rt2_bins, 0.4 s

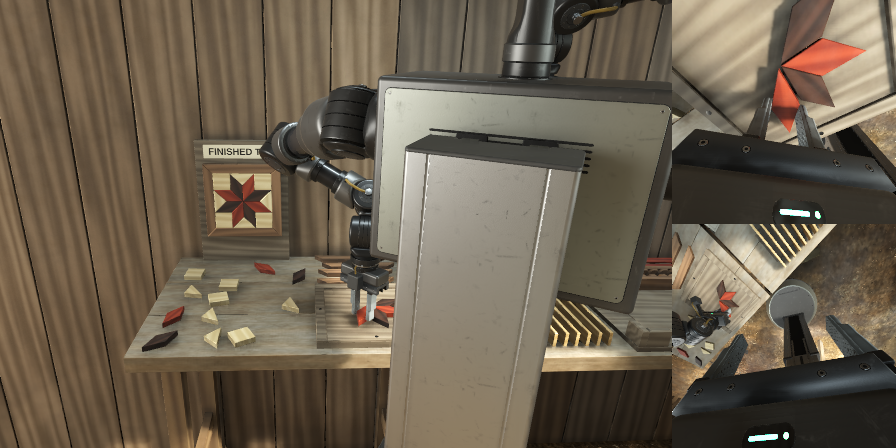R 317 13 453, 0 0 -100, 0 -100 0, 110. L 278 321 41, 0 0 -100, -24 -97 0, 34. Base. Camera -673 -91 654, 83 43 -35, 46 -89 2

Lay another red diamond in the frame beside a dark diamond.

0 128 128 128 128 128 128 0 130 127 124 128 128 128 142 128 128 128
